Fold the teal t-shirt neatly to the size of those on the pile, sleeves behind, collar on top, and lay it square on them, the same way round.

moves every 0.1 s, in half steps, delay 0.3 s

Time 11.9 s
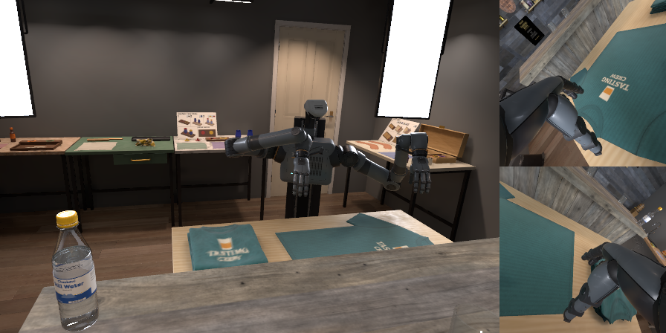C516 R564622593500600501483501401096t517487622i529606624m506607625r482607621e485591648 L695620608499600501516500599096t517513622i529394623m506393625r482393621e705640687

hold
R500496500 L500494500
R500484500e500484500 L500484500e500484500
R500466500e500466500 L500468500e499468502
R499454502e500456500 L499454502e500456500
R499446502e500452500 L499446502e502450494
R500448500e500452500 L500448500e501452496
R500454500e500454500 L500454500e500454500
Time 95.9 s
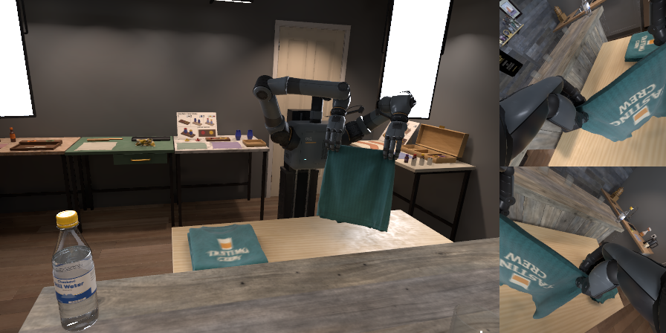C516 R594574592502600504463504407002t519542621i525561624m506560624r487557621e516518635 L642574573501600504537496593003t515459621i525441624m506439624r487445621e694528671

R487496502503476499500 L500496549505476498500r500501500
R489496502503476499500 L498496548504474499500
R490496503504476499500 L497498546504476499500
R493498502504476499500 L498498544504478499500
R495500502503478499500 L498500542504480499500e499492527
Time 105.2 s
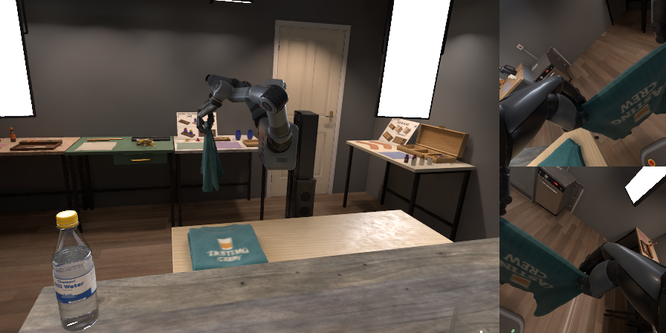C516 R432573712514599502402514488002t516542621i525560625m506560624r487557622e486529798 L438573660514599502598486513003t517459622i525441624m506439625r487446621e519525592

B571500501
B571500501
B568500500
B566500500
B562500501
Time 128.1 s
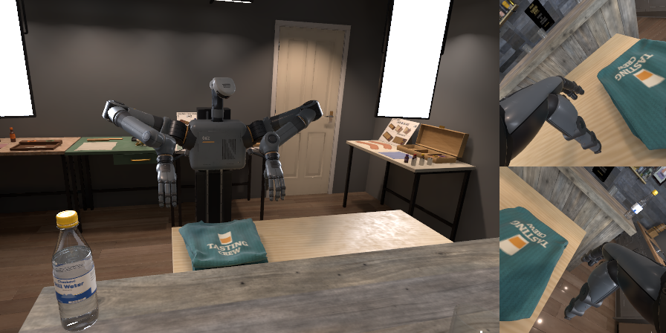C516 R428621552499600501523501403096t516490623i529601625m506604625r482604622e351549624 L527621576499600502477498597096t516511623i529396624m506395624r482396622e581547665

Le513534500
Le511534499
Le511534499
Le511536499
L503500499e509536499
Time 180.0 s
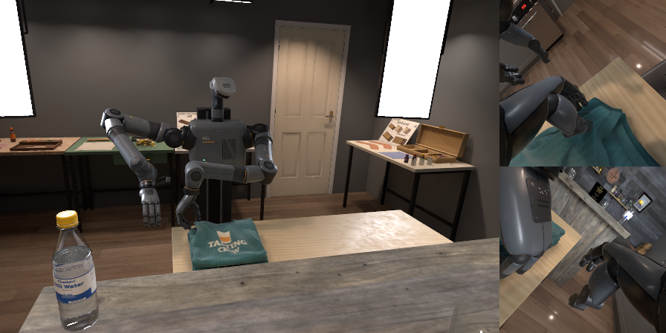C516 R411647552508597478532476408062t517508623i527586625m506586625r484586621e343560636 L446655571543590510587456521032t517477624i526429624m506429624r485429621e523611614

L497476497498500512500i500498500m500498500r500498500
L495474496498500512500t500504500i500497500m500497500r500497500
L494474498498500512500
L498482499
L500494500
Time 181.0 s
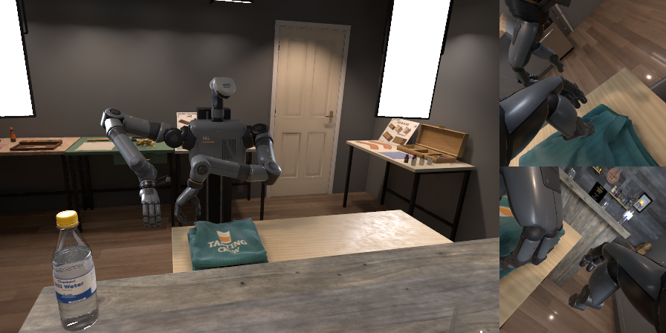C516 R411647552508597478532476408062t517508623i527586625m506586625r484586621e343560636 L444648570530595508592469522043t517483624i526424624m506423625r485423621e527612615

R501478503506502502500m500502500 L521466501497490509500
R500476500506502502500t500496500i500504500m500503500r500503500 L525464500497488509500t500504500i500496500m500496500r500496500
R499476502506502502500t500498500i500502500m500502500 L532462500496488511500t500502500i500498500m500498500r500498500
R501476503506502502500t500496500i500504500m500504500r500504500 L534464499496488511500t500505500i500495500m500495500r500495500
R502474505506502502500t500498500i500502500m500502500r500502500 L537466502496486511500t500502500i500498500m500498500r500498500
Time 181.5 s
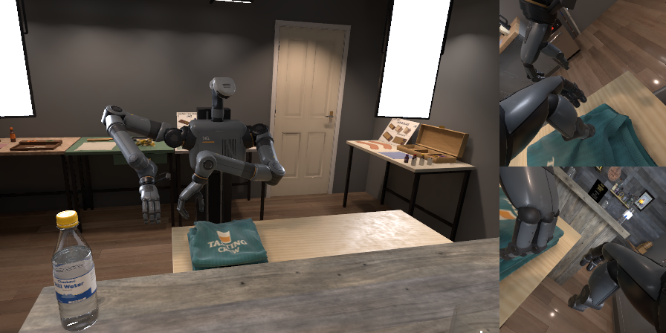C516 R411641552507598481531480407069t516504624i527590625m506590625r484590621e344555637 L449639570521597507592478531051t517487624i527419624m506419625r484419621e533613617

R501476504506504502500t500496500i500504500m500504500r500504500 L539468503495482509500t500506500i501494500m500494500r499494500
R503476503506502502500i500502500r500502500 L542472502496478507500t500502500i500498500m500498500r500498500
R505478504506502502500t500496500i500504500m500504500r500504500 L546474501496472505500t500506500i501494500m500494500r499494500
R504478506i500502500 L554476503496468505500t500502500i500498500m500498500r500498500
R506478506504502501500t501497500i500503500m500503500r500503500 L558474503496466505500t500507500i501494500m500494500r499494500
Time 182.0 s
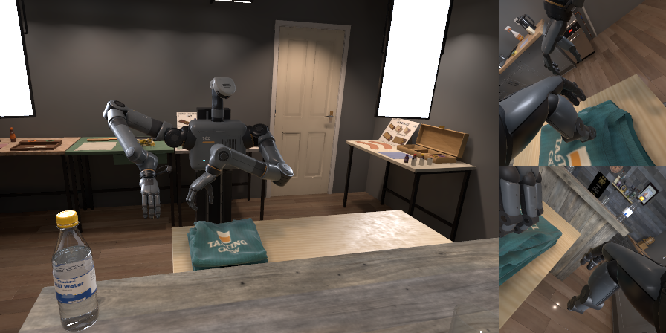C516 R411635553504599486529486406078t516499624i528594625m506594625r483594621e346550638 L459631570511599505587488547061t517492624i527414625m506414625r484414621e544615622

R508478507506502502500i500502500m500503500r500503500 L561476506496466505500t500503500i500498500m500498500r500498500
R509478505506502502500t500497500i500503500m500503500r500503500 L565478507496466505500t500506500i501494500m500494500r499494500
R509480505506500502500t500498500 L565480507496468505500t500503500i500498500m500498500r500498500
R509480505506500502500t500497500i500502500m500503500r500502500 L565482507497466503500t500506500i501494500m500494500r499494500
R508484507504502501500i500502500r500502500 L566486510497466503500t500503500i500498500m500497500r500497500
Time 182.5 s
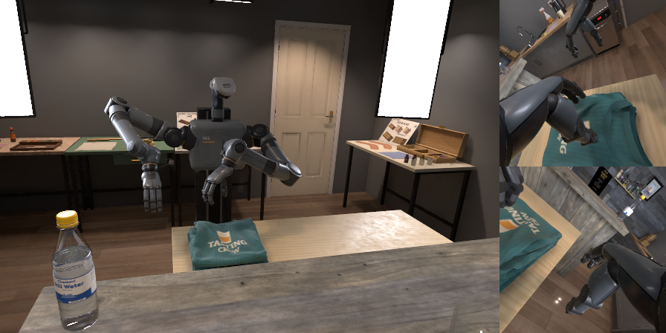C516 R413629555503600491528490404087t517495623i528598625m506598625r483599621e348546639 L475624571504600503568495573075t516499624i528407625m506407625r483407621e555618631

R508486507504502501500t500498500i500502500m500503500r500503500 L564492509495468502500t500505500i500495500m500494500r499494500
R511488506504502501500t500498500i500502500r500503500 L560496510495468502500m500497500r500497500
R509490505504502499500m500502500 L556498510497468501500t501504500i500496500m500496500r500496500
R507492504504502499500t500498500i500502500m500502500r500502500 L554500510500470500500i500497500m500497500
R509492503 L554500510502472501500t500502500m500497500r500497500
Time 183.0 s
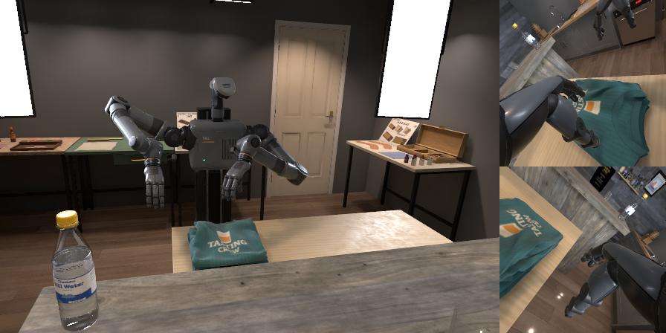C516 R415625556501600494527494404093t517492623i529601625m506602625r482602621e348546640 L491622573500600500545500589087t516505624i528402625m506401625r483401621e564620642

R509492503502502501500t500499500i500501500m500502500r500502500 L553500512500472500500t500502499i500498500m500497500r500497500
R509492505r500501500 L552500514501472498500
R509494505502502501500t500499500i500501500m500502500r500501500 L552500514501472498500t500502500i500498500m500498500r500498500
R511494504r500501500 L552500515500472500500
R511494504502502501500t500498499i500502499r500502500 L552500515500472500500t500502500i500498500m500497500r500498500
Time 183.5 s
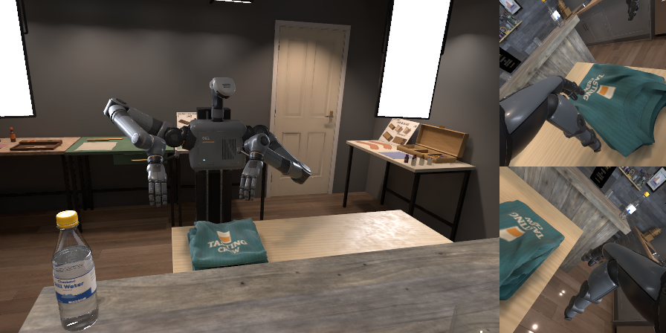C516 R418623558501600497525497403096t517490623i529604624m506604625r482604621e347548639 L506621576500600500519500598095t517509623i529398625m506397625r482397621e570621651

R511496504 L550500515501472498500m500498500
R509496503502500501500m500501500 L550500515501472498500
R509496503504502501500t500499500 L545500515502474501500t500501500i500498500m500499500r500498500
R509498503t501500500i500503499m500500499r500499500 L539500515500476500500r500499500
R508500503t501499500i500505499m500501500r500501500 L530500512501480498500t500502500i500499500m500498500r500498500
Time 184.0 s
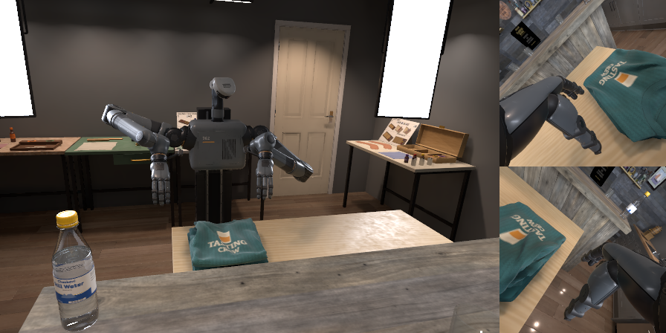C516 R421622559500600499524499403096t516488622i529602625m506606625r482606621e344557636 L521622581500600500490500599096t517511622i529396624m506395625r482395621e573622659

R506500502m500501500 L522500510501486498500e496510507
Rt500499500r500501500 L513500505e493512502
L504500501500498500500e496506499
Le499500497
hold
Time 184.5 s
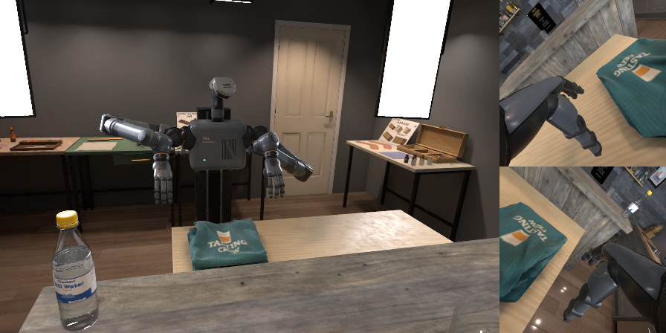C516 R423622559500600499523500403096t517487622i529606623m506607625r482607621e342565633 L527622583500600499477500597096t516513621i529394624m506393625r482393621e574624663

Ri500499501 L500500500
Rt517511503i501506498m500503499
Rt546537498i502519490m500515497r499507498
Rt560567481i503528482m500527491r498520491
Rt541587461i504530476m500537482r497526486
Rt501583454r497527481
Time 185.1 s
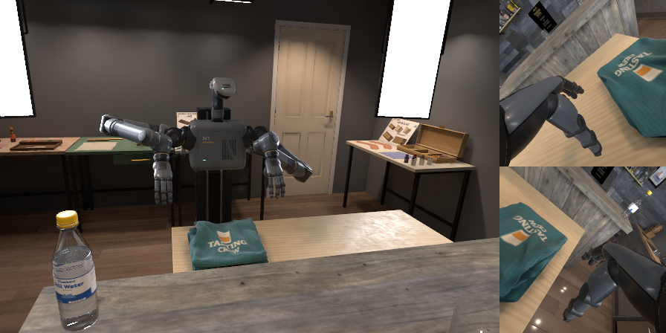C516 R423622559500600499523499403096t535497625i530613621m506611624r482608621e342565633 L527622583500600500477500597096t516513622i529394624m506393625r482392621e574624663

Rm500515489
Rt481525486m500507493r499511489
Rt492507497m500505495
Rt493504498m500504496
Re504484501
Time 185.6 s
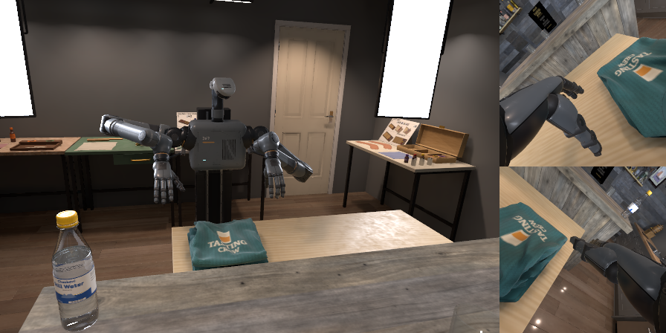C516 R423621559500600499523499403030t565599576i533642597m506649605r478641600e342565633 L527622583500600500477500597096t516513622i529394624m506393625r482392621e574624663

Re505472504
Rt499501500e505474504
Re506480502
hold
Re504486501
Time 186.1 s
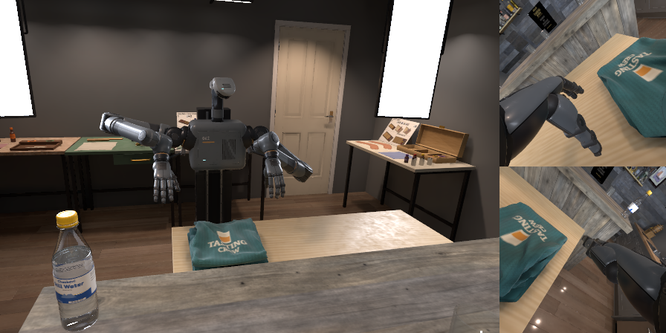C516 R422622559500600500523500403028t558603574i533643597m506652602r478644597e343561633 L527621583500600500477500597096t516513622i529394624m506393625r482392621e574623663

hold
R500498500500500500500
hold
Re501492503
hold
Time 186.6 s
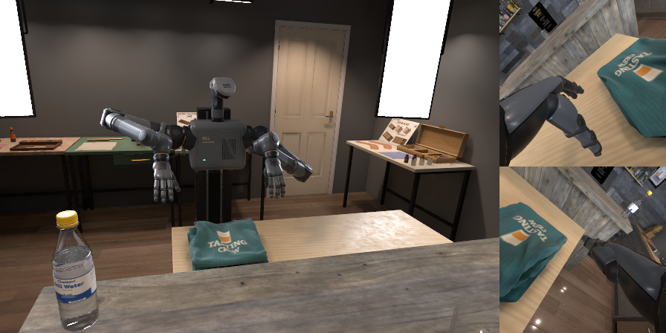C516 R423621559500600499523499403028t559603574i533643597m506653602r478644597e344558633 L527622583500600500477500597096t516513622i529394624m506393625r482392621e574623663

hold
hold
hold
Re504494499
hold
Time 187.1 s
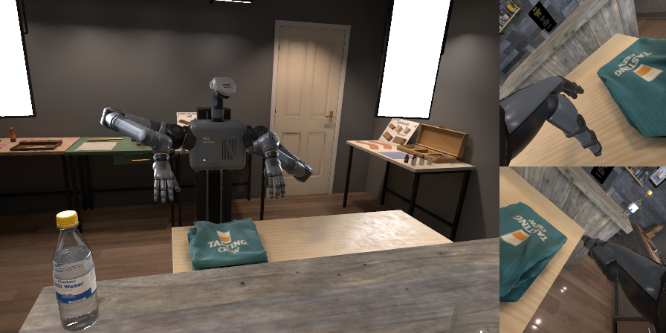C516 R422622559500600500523500403028t559603574i533643597m506653602r478644597e344558633 L527622583500600500477500597096t516513622i529394624m506393625r482392621e574623663

hold
hold
hold
R509508499498500499500e506494494
R520516498494500498500e510490484
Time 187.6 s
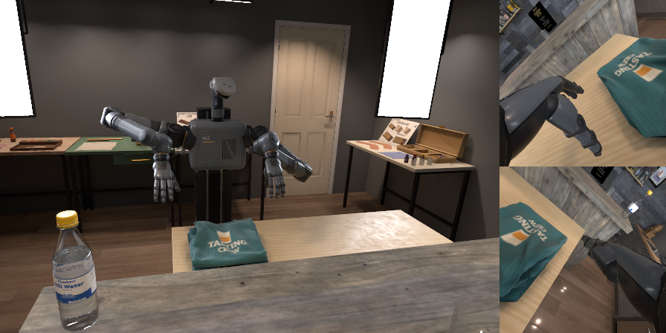C516 R422622559500600500523500403028t559603574i533643597m506653602r478644597e344557633 L527622583500600500477500597096t516513622i529394624m506393625r482392621e574623663

R533524496491500497500
R541536497486500497500
R543540498486500497500
R542542500487500495500
R543542498484500497500
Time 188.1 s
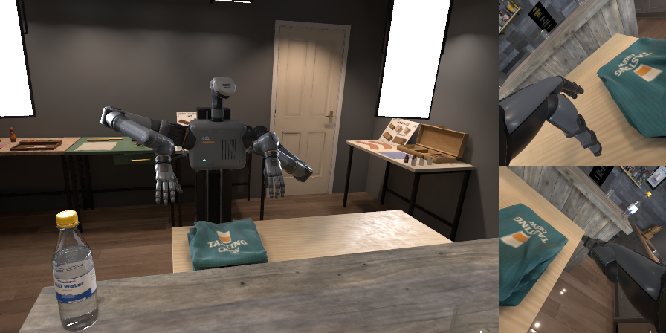C516 R428626558501600494523493403028t559603574i533643597m506653602r478644597e347555628 L527622583500600500477500597096t516513622i529394624m506393625r482392621e574623663

R541540497484500497500
R541540497484500497500
R540540499484500497500
R540538499486500497500
R542536500487500495500
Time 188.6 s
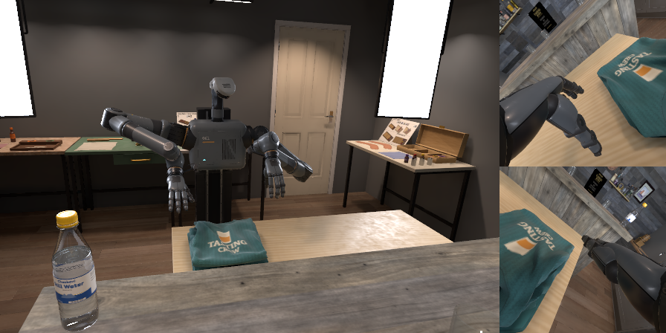C516 R439638557505598480522480405028t559603574i533643597m506653602r478644597e354557614 L527622583500600500477500597096t516513622i529394624m506393625r482392621e574623663

R543536498489500496500
R545536498488500498500e550528447
R544536500488500498500e555524449
R544536502488500498500e558520452
R540536505491498497500e589478450
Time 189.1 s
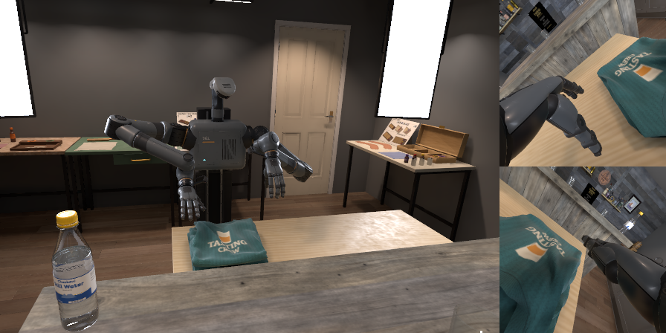C516 R450647556507595470522469407028t559603574i533643597m506653602r478644597e365565599 L527622583500600500477500597096t516513622i529394624m506393625r482392621e574623663

R536534506491498497500e646422448
R524530504490500499500e669410462
R507524498492502499500e653432486
R499520496494502500500e599470496
R495520496e546500496 Le511482504
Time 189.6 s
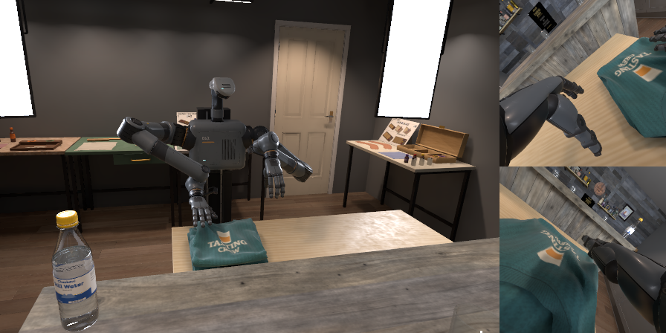C516 R460656557511591461522459411028t559603574i533643597m506653602r478644597e395555587 L527621583500600500477500597096t517513622i529394624m506393625r482392621e574624663

R494524500e529510495
R496524501e533506496
R499520502e536504500
R498518499e534502501
R496516499e534502501 Le485518495
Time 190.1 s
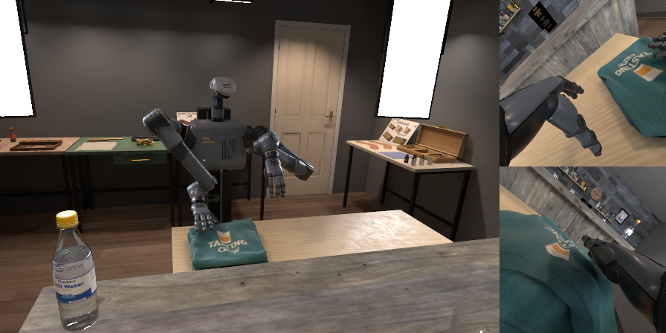C516 R460663556511590457521456413028t559603574i533643597m506653602r478644597e411553586 L527622583500600500477500597096t517513622i529394624m506393625r482392621e575621664

R494514500e529500501
R494510500e525500502
R496508499e515500501
hold
hold
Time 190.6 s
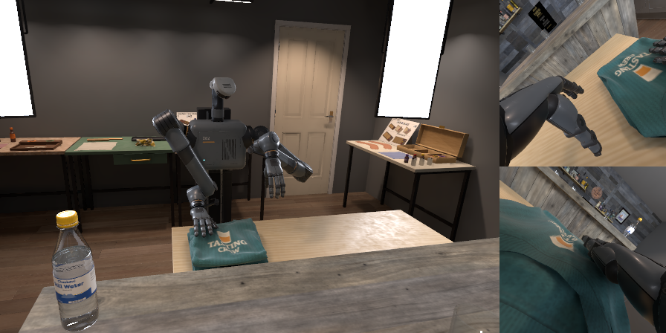C516 R459667556510590457521456413028t559603574i533643597m506653602r478644597e420553586 L527621583500600500477500597096t517513622i529394624m506393625r482392621e573624663

hold
R497504501
R496506501e512500502
R496508499e520500503
R498506499e514502503
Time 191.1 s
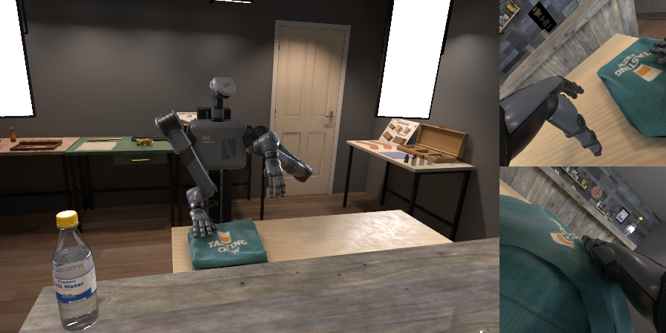C516 R459668555510590457521456413028t559603574i533643597m506653602r478644597e420554586 L527622583500600500477500597096t517513622i529394624m506393625r482392621e573624663

R499504502e508502501
hold
R498500499
hold
hold
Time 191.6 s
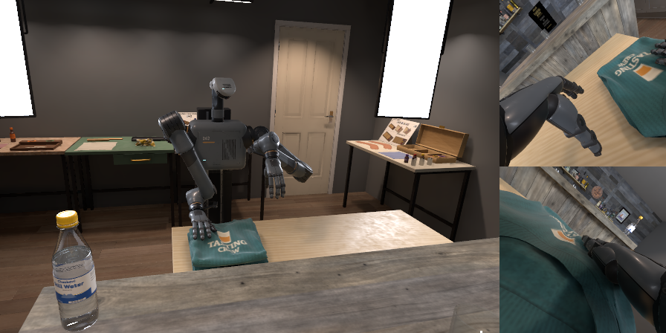C516 R458669555510590457521456413028t559603574i533643597m506653602r478644597e424554586 L527621583500600500477500597096t517513622i529394624m506393625r482392621e573624663

hold
R498502499
R498504499e508500501
R496506499e514500503
R496506499e512502502
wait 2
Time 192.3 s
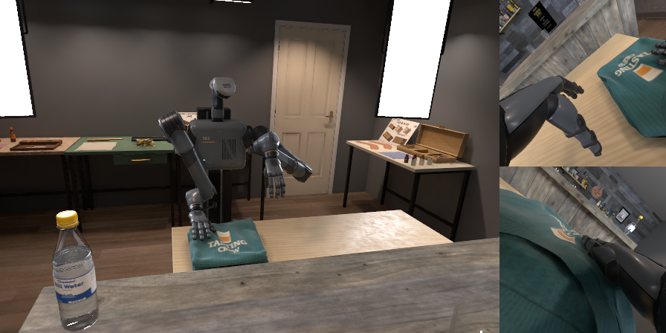C516 R458670555510590457521456413028t559603574i533643597m506653602r478644597e425554587 L527621583500600500477500597096t517513622i529394624m506393625r482392621e573624663

hold
R500502500
R500504500e508502501
R498504499e510502501
R497504501e508502501
R497504501t500500499e504502501
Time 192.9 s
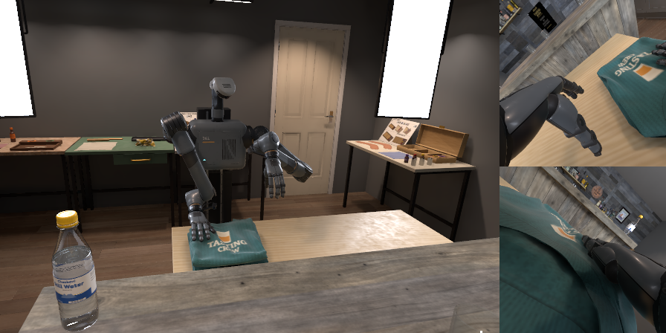C516 R457671555510590457521456413028t559603574i533643597m506653602r478644597e426555587 L527621583500600500477500597096t517513622i529394624m506393625r482392621e573624663

hold
Rt499500499
Rt499500500
hold
R498502499
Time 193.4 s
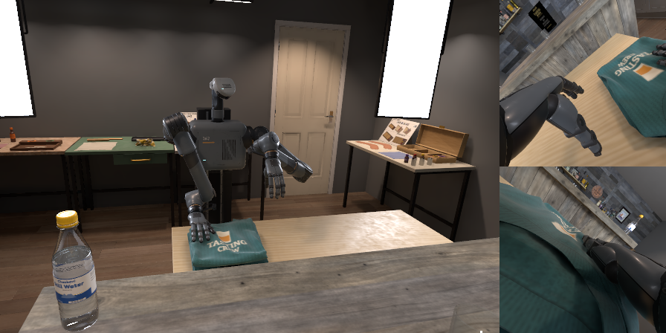C516 R457672555510590457521456413028t558603573i533643597m506653602r478644597e427555587 L527622583500600500477500597096t517513622i529394624m506393625r482392621e573624663

R498504499
R498504499e510502501
R498504499e512500502
hold
Rt500500501
hold
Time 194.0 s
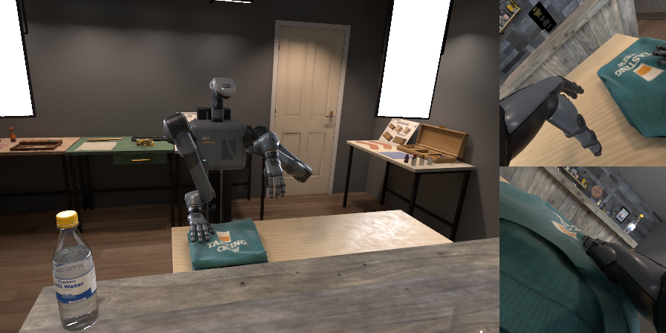C516 R457672555510590457521456413028t557603574i533643597m506653602r478644597e429555587 L527622583500600500477500597096t517513622i529394624m506393625r482392621e573624663

hold
hold
hold
hold
R498502499t500500499
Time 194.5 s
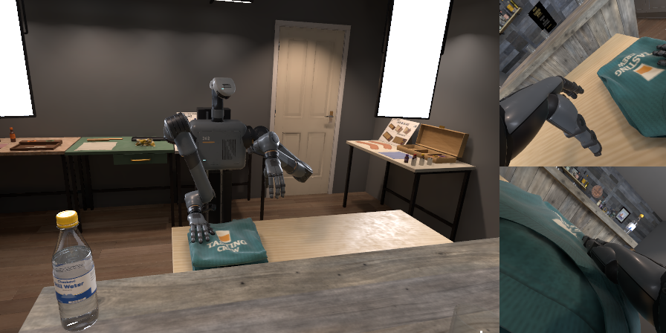C516 R457672555510590457521456413028t558603574i533643597m506653602r478644597e429555587 L527622583500600500477500597096t517513622i529394624m506393625r482392621e573624663

R498504499502500501500
R498506499
R498504499502500501500
R498504499
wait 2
Rt499500500
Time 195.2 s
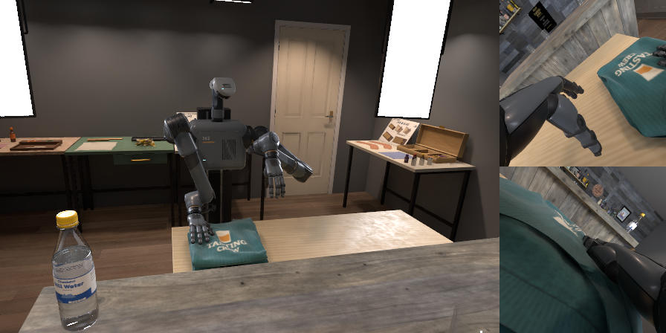C516 R456673555510590458521457412028t558603573i533643597m506653602r478644597e429556587 L527622583500600500477500597096t517513622i529394624m506393625r482392621e573624663

Rt498501500
Rt497501500
Rt496501500
Rr500500501
hold
Rt498501501
Rr500499500
Rr500501498
Rr500500499
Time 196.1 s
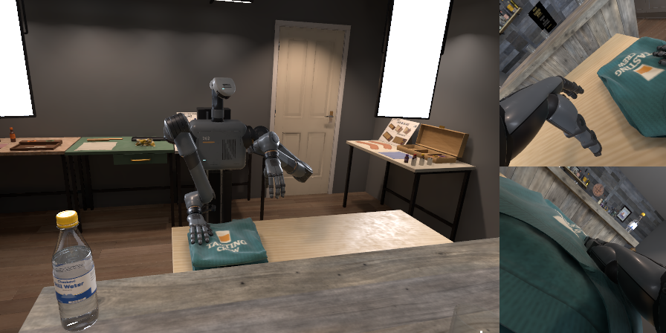C516 R456673555510590458521457412027t553604574i533643597m506653602r478645597e429556587 L527622583500600500477500597096t517513622i529394624m506393625r482392621e573624663

Rt501499500
R500498500t502499499
R500492500
R500486500503500499500t502499499
R500480500t499500500
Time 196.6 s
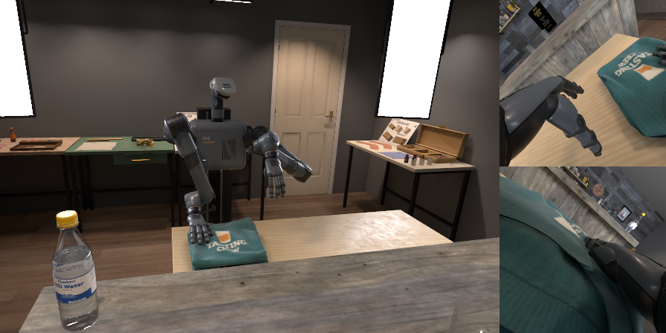C516 R456673555510590458521457412027t553604574i533643597m506653602r478644596e429556587 L527622583500600500477500597096t517513622i529394624m506393625r482392621e573624663

R500476500t499501500
R500470500t501501501
R500468500502500501500
R500466500t504499500
R498464499504500501500
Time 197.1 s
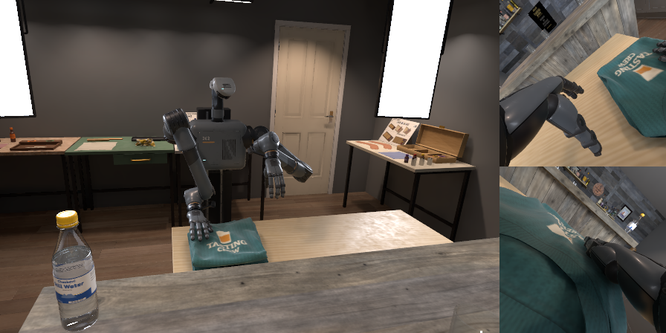C516 R456667555510591459521458412027t555604574i533643597m506653602r478644597e427550589 L527622583500600500477500597096t517513622i529394624m506393625r482392621e573624663

R494462500506500502500t502499500
R487458500508500503500t498501500
R481454500509500503500t500499500
R472452501511500504500t499500500e449444531
R466450501512500502500e420448530
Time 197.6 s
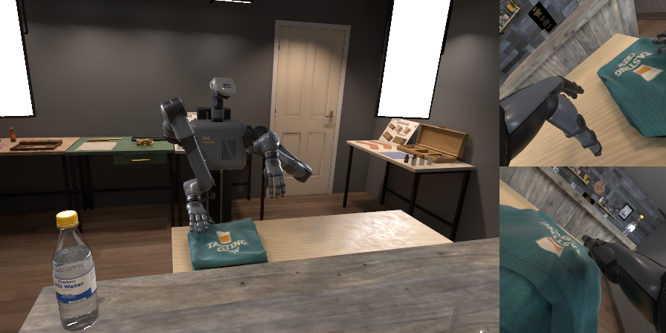C516 R455658555509593463521462410028t559603574i533643597m506653602r478644597e423538594 L527622583500600500477500597096t517513622i529394624m506393625r482392621e573624663

R461450502512500502500e404456535
R460450501511500504500e380472537 Le512482502
R459452503511500504500e359492543
R459454503512500502500e353510547
R463458504512500502500e362528552 Le487516495
